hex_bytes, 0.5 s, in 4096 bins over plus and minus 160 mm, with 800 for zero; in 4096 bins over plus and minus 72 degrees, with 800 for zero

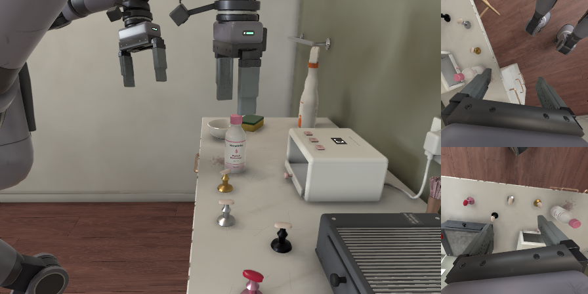R 25 128 542, 0 100 0, -32 0 95, 94. L -181 140 793, 10 96 -28, -85 23 48, 94. Camera 357, 0 37 93, 100 -1 0

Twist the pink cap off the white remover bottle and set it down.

7F495A81C804800A995C96F962FA709DE90D5BE000
